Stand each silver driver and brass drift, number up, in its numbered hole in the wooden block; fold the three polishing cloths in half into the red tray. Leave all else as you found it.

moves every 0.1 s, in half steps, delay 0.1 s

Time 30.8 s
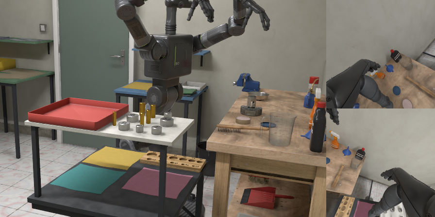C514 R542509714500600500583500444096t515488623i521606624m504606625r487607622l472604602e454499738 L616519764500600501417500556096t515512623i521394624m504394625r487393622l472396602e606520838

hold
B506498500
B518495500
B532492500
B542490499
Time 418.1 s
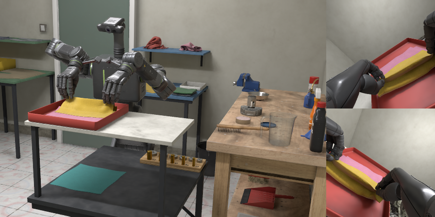C514 R403593663503594467474469409000t514541625i522550626m503550625r487547622l472549609e363555767 L446593647479595479534528590000t516455622i522443625m504446624r488448622l472446610e504594734

R494480492504500498500 L494478497
R494476489505500497500 L495476494502500499500
R494474489 L495474491502500499500
R495474491504500498500 L495474494502500499500
R494476492504500498500 L495474496502500499500
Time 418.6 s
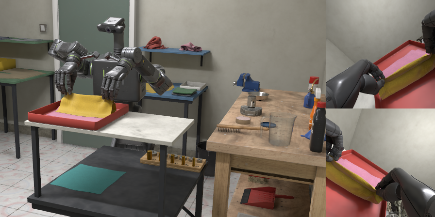C514 R402588659504596471473473408000t514541625i522550626m503550625r487547622l472549609e367556766 L445588645479596481534526590000t516455622i522443625m504446624r488448622l472446610e499589733

R495480494504500498500 L495480496
R495486496 L496482497
hold
R497494504500500500500
R498496505
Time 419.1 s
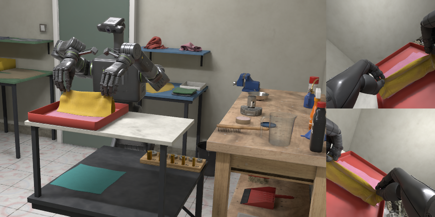C514 R402584658505596473473475407000t514541625i522550626m503550625r487547622l472549609e371557765 L444584643480596481534525591000t516455622i522443625m504446624r488448622l472446610e495584733

hold
hold
hold
L499496503502500499500
L497498504
R499500507 L497500508
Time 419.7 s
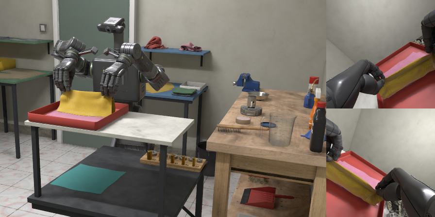C514 R402584658505596473473475407000t514541625i522550626m503550625r487547622l472549609e371557765 L444584643480596482534524591000t516455622i522443625m504446624r488448622l472446610e495583733

R502504512 L502506512
R503508519502500499500 L507508517
R505512522504500500500 L506510520502500499500
R505514522 L505512522504500498500
R506516524504500498500 L503516523504500498500
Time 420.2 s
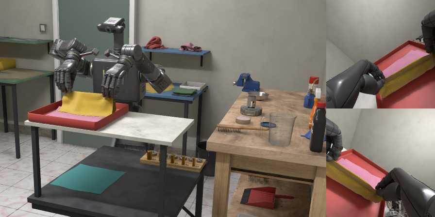C514 R403587661505597475473477406000t514541625i522550626m503550625r487547622l472549609e368556766 L445587647481597483534523591000t516455622i522443625m504446624r488448622l472446610e498587733

R506518524504500498500 L505518522504500498500
R505518522504500498500 L506518520504500498500e519512501
R504518521504500498500 L505516518504500500500
R502516517504500498500 L504516516504500500500
R502510512504500500500 L500512513506500499500
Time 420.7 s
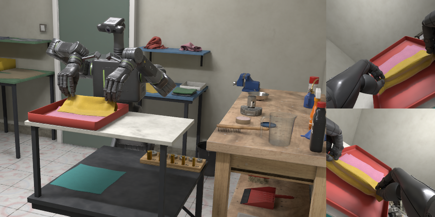C514 R405592666507597478473480406000t514541625i522550626m503550625r487547622l472549609e364555767 L447592651482597486534520592000t516455622i522443625m504446624r488448622l472446610e503591734

R500508509 L500506509
R501502506502500499500
hold
hold
hold
R498502505502500499500 L500500504502500499500
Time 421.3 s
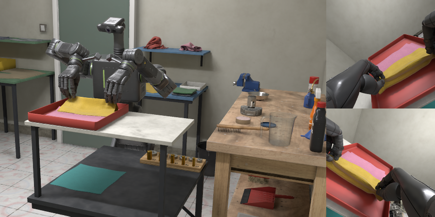C514 R405593667507598480472482406000t514541625i522550626m503550625r487547622l472549609e364556767 L447594652482598488534517592000t516455622i522443625m504446624r488448622l472446610e504592734

R498504505504500498500 L499504507504500498500
R499508507504500498500 L499508507504500498500
R500510509504500498500 L500510509504500498500
R500512509506500499500 L502510508504500498500
R500512509 L500510509505500497500
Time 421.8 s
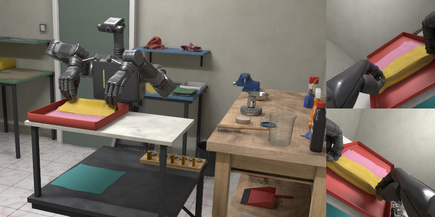C514 R405596668508598483472486405000t514541625i522550626m503550625r487547622l472549609e363556767 L448596654483598491534514593000t516455622i522443625m504446624r488448622l472446610e504593734

R501510506504500498500 L500510509
R498508505504500498500 L499508507504500498500
R498502505 L500504504
hold
hold
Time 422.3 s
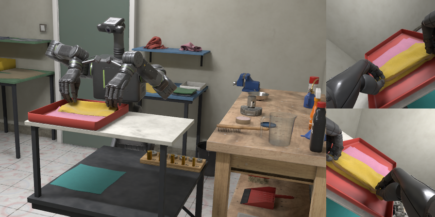C514 R406598669509599486472489405000t514542625i522550626m503550625r487547622l472549609e363558766 L448598655485599494535511593000t516455622i522443625m504446624r488448622l472446610e504593734

hold
Rt505530486 L500496504t503480491
R498498505t504523490i498486494m501494497r500501500l500501500 Lt502487494i499511495m500502499r500498500l500498500
Rt502507497i499499499m501502499r500507500l499506500e504494503 L498498505t500501500i499503499m500497501r500493500l500494500
R498498505498500501500t501501499i498501499r500505500l500505500 L498498505498500501500t499509503i499499500m500496502r500493500l500493500
R499496507t500494500i496508500m500507500r500508500l500510500 L499496507t499517503i499493500m500490501r500489500l500489500
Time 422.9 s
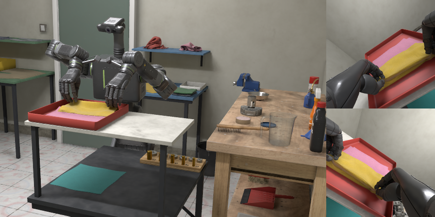C514 R405598670509599486472489405000t515542624i524551626m504552625r487551622l472552609e363557767 L448598655485599494535511593000t515456622i521442625m504444624r488444622l472443609e505594734

R498494510497500499500t501497500i497503499m500503500r500503500l501503500 L502494508496500502500t500512502i500496500m500496500r500497500l500496500
R498492510496500500500t501491500i498508499m500508500r500507500l500506500 L500490509t500510500i500493500m500493500r500493500l500493500
R497488508t500497500i499503500m500502500r500503500l500502500 L500486509497500499500t500502500i500499500m500499500r500499500l500499500
R497480508498500501500t500493500i500507500m500506500r500508500l500507500 L500480509497500499500t500506500i500494500m500494500r500493500l500493500
R497476511498500501500t500498500i501502500m500502500r500504500l501504500 L500476509496500502500t500502500i500498500m500498500r500497500l500497500
